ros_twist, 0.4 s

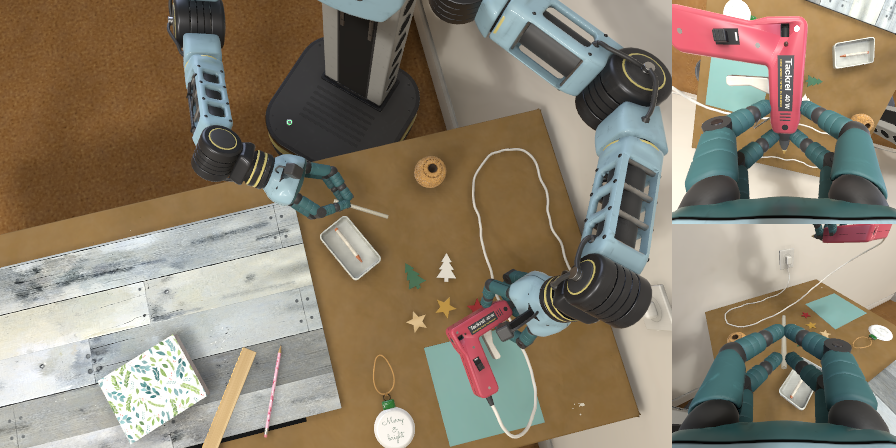R 410 236 232, -24 89 -38, 96 26 0, 0, tips 19 -6 130, 19 7 130, -19 9 132, -19 -10 132. L 438 549 291, 20 -13 -97, -49 -87 2, 26, tips 18 23 130, 19 -20 131, -19 -12 129, -19 14 130. Camera 572 329 1085, -14 -9 -99, -52 85 0

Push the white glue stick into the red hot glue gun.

right_twist: {linear: {x: 0.031, y: -0.025, z: 0.082}, angular: {x: 0.15, y: 0.04, z: -0.02}}
right_gripper: {position: 0.000}
right_thumb: {thumb_x: 0.000, thumb_y: 0.000, thumb_z: 0.000}
right_index: {index_x: 0.000, index_y: 0.000, index_z: 0.000}
right_middle: {middle_x: 0.000, middle_y: 0.000, middle_z: 0.000}
right_ring: {ring_x: 0.000, ring_y: 0.000, ring_z: 0.000}
left_twist: {linear: {x: -0.052, y: -0.107, z: -0.038}, angular: {x: -0.07, y: -0.09, z: -0.68}}
left_gripper: {position: 0.011}
left_thumb: {thumb_x: 0.000, thumb_y: 0.000, thumb_z: 0.000}
left_index: {index_x: 0.000, index_y: 0.001, index_z: -0.005}
left_middle: {middle_x: 0.000, middle_y: 0.000, middle_z: 0.000}
left_ring: {ring_x: 0.000, ring_y: 0.000, ring_z: 0.000}
